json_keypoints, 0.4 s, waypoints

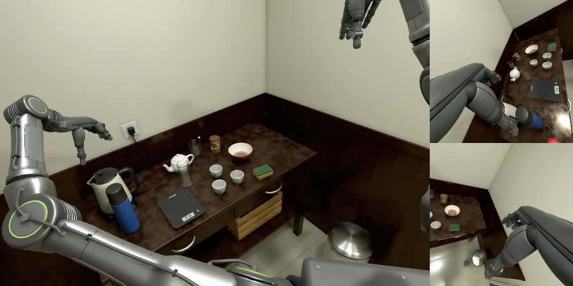R 710 15 744, 0 0 -100, 100 0 0, 114, tips 18 -13 147, 25 124 148, 5 125 149, -15 125 145, -33 123 122. L 492 843 481, 10 0 -100, -99 12 -10, 114, tips 18 13 147, 25 -124 148, 5 -124 149, -15 -125 145, -33 -123 122. Camera -99 237 904, 81 23 -54, 20 -97 -11
{"right": {"points": [710.1, 14.8, 863.9, 642.7, 14.6, 744.1, 776.9, 14.6, 743.8], "thumb": [17.7, -12.7, 147.0], "index": [25.1, 124.1, 148.4], "middle": [4.7, 124.6, 149.1], "ring": [-14.9, 125.1, 144.7], "little": [-33.4, 122.9, 122.4]}, "left": {"points": [480.1, 842.2, 600.2, 425.4, 850.7, 474.3, 558.1, 834.6, 487.2], "thumb": [17.9, 12.6, 147.0], "index": [25.1, -124.1, 148.4], "middle": [4.8, -124.5, 149.1], "ring": [-14.9, -125.1, 144.7], "little": [-33.3, -123.0, 122.4]}}

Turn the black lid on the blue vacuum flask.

{"right": {"points": [710.0, 15.2, 863.8, 642.8, 15.0, 743.9, 777.0, 15.0, 743.7]}, "left": {"points": [515.0, 871.7, 441.3, 449.1, 882.7, 321.1, 581.3, 860.0, 321.4]}}
